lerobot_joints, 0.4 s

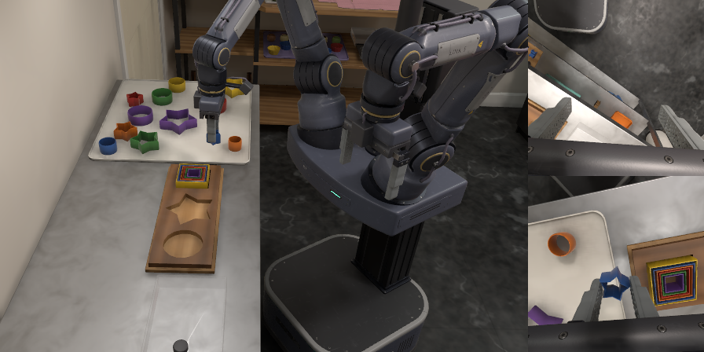R joints -14 18 -5 110 -22 57 60, 406 -188 104, 0 0 -100, 62 79 0, 34. L joints -16 0 -17 88 -20 92 -2, 372 327 291, 0 0 -100, 0 100 0, 110. Torso joints 438. Base. Camera 953 841 833, -46 -66 -60, -84 54 4
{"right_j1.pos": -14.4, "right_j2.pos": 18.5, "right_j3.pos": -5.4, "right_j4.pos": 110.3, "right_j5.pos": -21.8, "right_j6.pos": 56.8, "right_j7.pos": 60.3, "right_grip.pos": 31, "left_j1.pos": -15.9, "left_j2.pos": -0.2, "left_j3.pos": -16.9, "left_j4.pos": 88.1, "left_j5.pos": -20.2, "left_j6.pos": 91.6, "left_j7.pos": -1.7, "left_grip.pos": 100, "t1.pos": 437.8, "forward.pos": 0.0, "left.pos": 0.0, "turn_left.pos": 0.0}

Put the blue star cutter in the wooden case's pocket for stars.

{"right_j1.pos": -21.9, "right_j2.pos": 32.1, "right_j3.pos": -6.4, "right_j4.pos": 94.3, "right_j5.pos": -18.3, "right_j6.pos": 60.6, "right_j7.pos": 70.8, "right_grip.pos": 25, "left_j1.pos": -15.9, "left_j2.pos": -0.2, "left_j3.pos": -16.9, "left_j4.pos": 88.1, "left_j5.pos": -20.2, "left_j6.pos": 91.7, "left_j7.pos": -1.7, "left_grip.pos": 100, "t1.pos": 437.8, "forward.pos": 0.0, "left.pos": -0.1, "turn_left.pos": 0.0}
